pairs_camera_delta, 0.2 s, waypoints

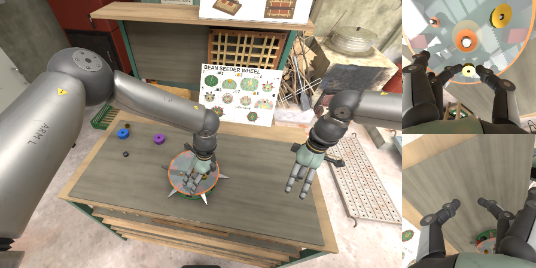R 357 138 669, 0 67 74, -43 67 -61, 34, tips 0 -27 145, 23 102 129, 0 25 147, -23 101 131. L 10 165 720, -1 66 75, 74 -50 44, 23, tips 0 22 145, 23 -78 145, 0 -19 146, -23 -78 145. Base. Head 0 48. Camera 732, 0 -67 -75

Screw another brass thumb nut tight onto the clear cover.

R: position x=+0 y=+0 z=+0 grip=+1 thumb thumb_x=+0 thumb_y=+0 thumb_z=+0 index index_x=+0 index_y=+1 index_z=+0 middle middle_x=+0 middle_y=+0 middle_z=-1 ring ring_x=+0 ring_y=+2 ring_z=-2 | L: position x=+1 y=+1 z=+0 rotation rx=-0.1 ry=-17.7 rz=-20.4 grip=+1 thumb thumb_x=+0 thumb_y=+1 thumb_z=+0 index index_x=+0 index_y=+0 index_z=+0 middle middle_x=+0 middle_y=+0 middle_z=-1 ring ring_x=+0 ring_y=+0 ring_z=+0 | base forward=+0 left=+0 turn_left=+0.0
